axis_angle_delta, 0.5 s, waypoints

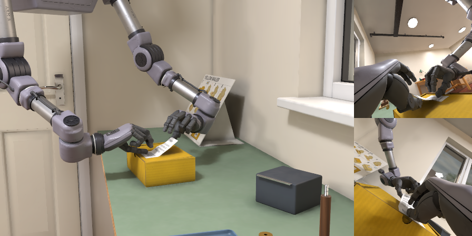R 402 9 891, 43 69 -57, 31 48 82, 8, tips 15 36 124, 22 60 125, 5 60 125, -11 40 66, -27 37 60. L 436 79 921, 3 -86 -50, -32 47 -82, 41, tips 15 -19 124, 23 -75 126, 5 -75 125, -11 -40 66, -27 -38 60. Base. Camera 1241 -899 1180, -61 78 -16, 79 62 -1

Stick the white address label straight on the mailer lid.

right position: 0.0 2.4 -0.1; rotation: 0.28 0.81 0.52 0.1; gripper: 1.4; thumb: 0.0 -0.5 0.1; index: 0.0 0.1 0.0; middle: 0.0 0.0 0.0; ring: 0.0 0.0 0.0; little: 0.0 0.0 0.1
left position: 0.0 0.0 0.0; thumb: 0.0 0.0 0.0; index: 0.0 0.0 0.0; middle: 0.0 0.0 0.0; ring: 0.0 0.0 0.0; little: 0.0 0.0 0.0
base: 0.0 0.0 0.0
